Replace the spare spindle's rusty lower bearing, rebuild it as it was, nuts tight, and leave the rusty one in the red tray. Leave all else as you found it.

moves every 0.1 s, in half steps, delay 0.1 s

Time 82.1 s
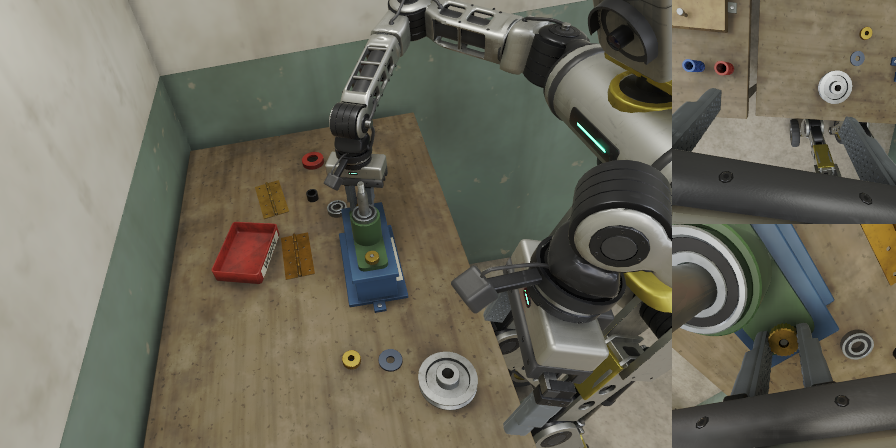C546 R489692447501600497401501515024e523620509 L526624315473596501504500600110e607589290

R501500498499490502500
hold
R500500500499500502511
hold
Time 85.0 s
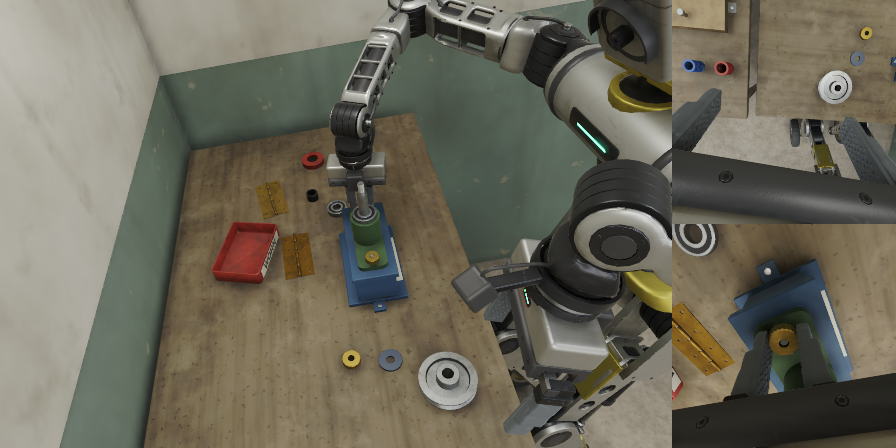C546 R489692446500600497600499491024e523618509 L526623315473596501504500600110e607589290

R500500500500402504500
R500500500499394506500
R500500500497394505500e502498501
R500500500497394505500
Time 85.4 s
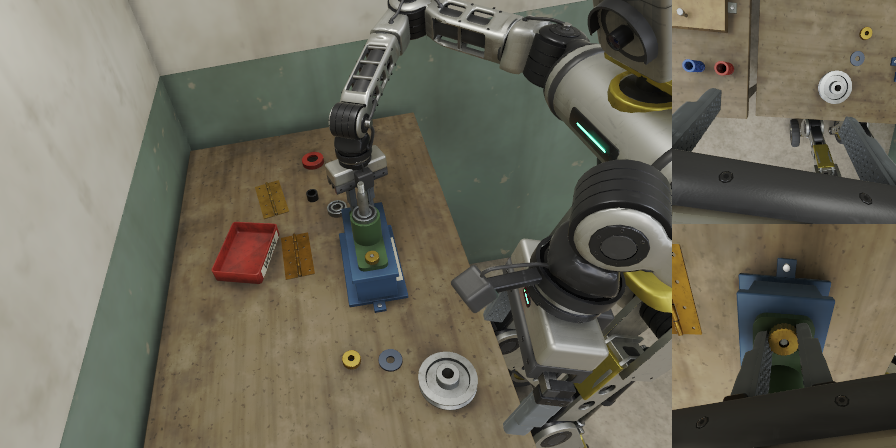C546 R489692446501600497587500549024e523619509 L526623315473596501504500600110e607589290

R500500500497392505500
R500500500497392505500
R500500500497392505500
R500500500496390507500e502498501
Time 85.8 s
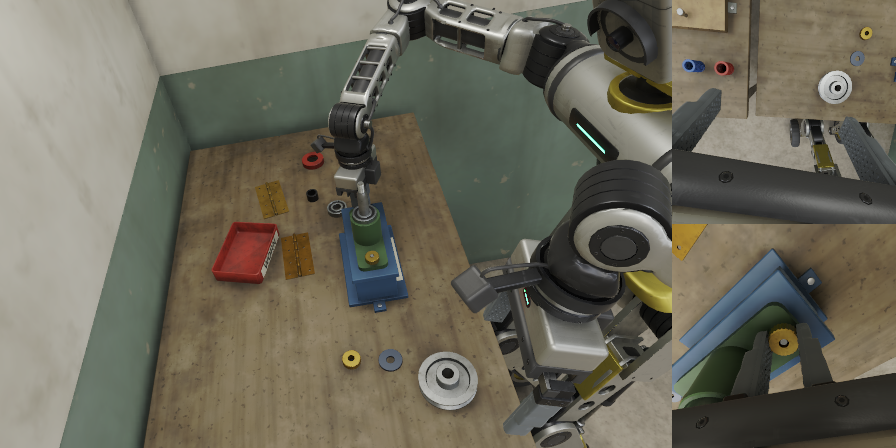C546 R489692447503600497519502598024e523620509 L526623315473596501504500600110e607589290

R500500500496392507500
R500500500497392505500
R501500498497392505500
R501500498497390505500
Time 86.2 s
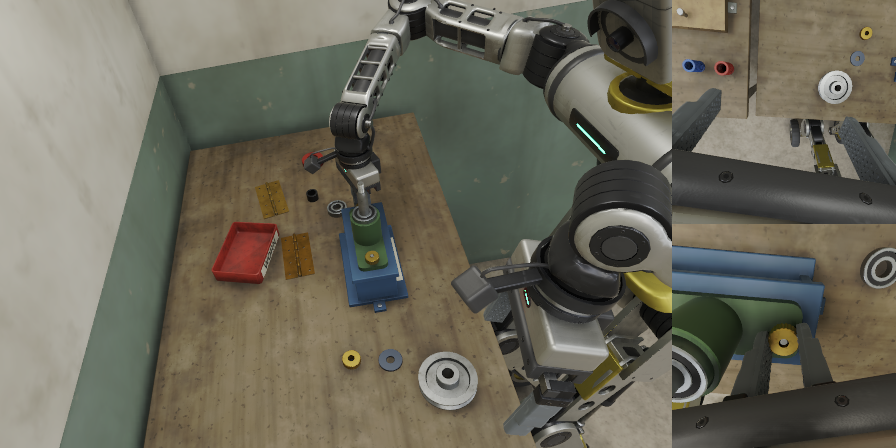C546 R489692447501600497443503582024e523620509 L526623315473596501504500600110e607589290

R500500500498392504500e500500500
R500500500498392504500
R501500498498420504500
R501500498499462502500
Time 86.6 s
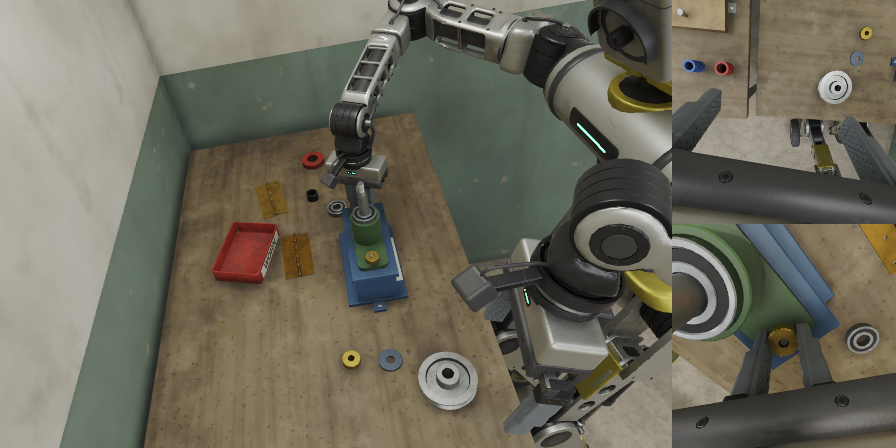C546 R489692447501600497404502527024e523620510 L526623315473596501504500600110e607589290

hold
hold
R500500500500500500511
hold
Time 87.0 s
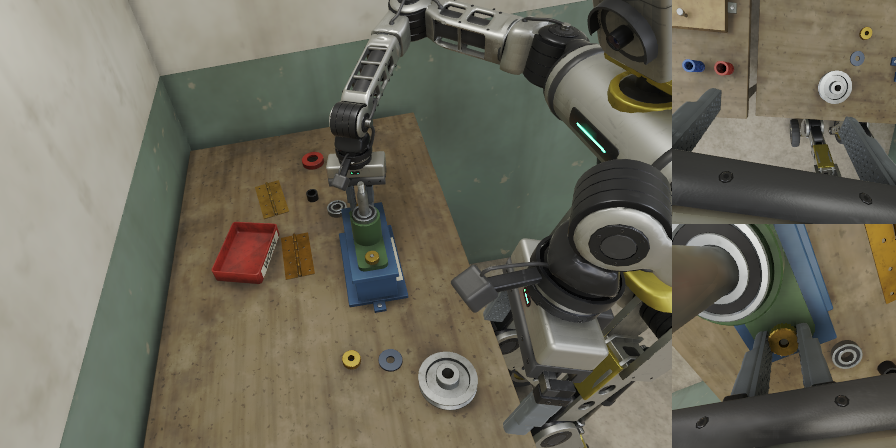C546 R489692447501600497401501510024e523620510 L526623315473596501504500600110e607589290

hold
hold
R500500500500510500500
R500500500500546500500
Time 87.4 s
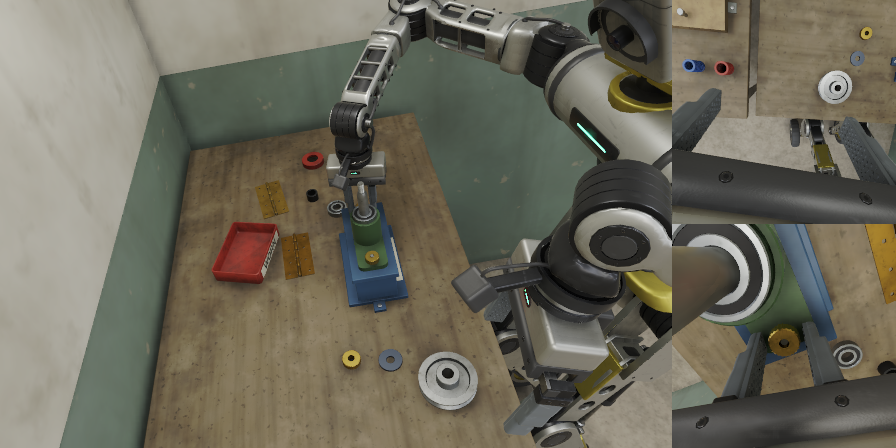C546 R489692446501600497401501510035e523620510 L526623315473596501504500600110e607589290

R500500500499582497500e499494497
R500500500500600496500
R498498499500604496500
R500500500502604496500
